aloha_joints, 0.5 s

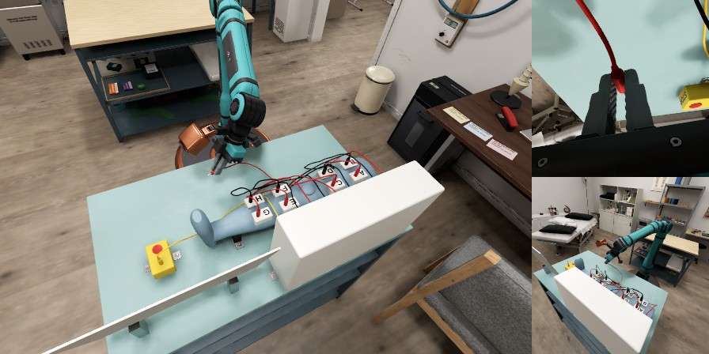R joints 33 -14 118 -31 67 78, 412 -351 949, -10 -49 -86, 98 -19 -1, 10. Base. Camera 900 -668 1651, -40 47 -79, 69 72 7
[0.573, -0.246, 2.054, -0.533, 1.176, 1.353, 0.09, 0.000, 0.000, 0.000]

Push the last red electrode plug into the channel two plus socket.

[0.363, -0.282, 2.014, -0.479, 1.137, 1.126, 0.00, 0.000, 0.000, 0.000]
